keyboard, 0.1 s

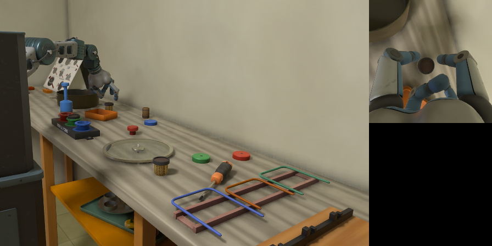R -364 292 1626, 23 83 51, 91 0 -42, 67, tips 0 -43 157, 33 0 157, 0 43 157, 24 0 98. Base. Camera 370, 1 24 97, 100 -4 0

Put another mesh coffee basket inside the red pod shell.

> f1 w1
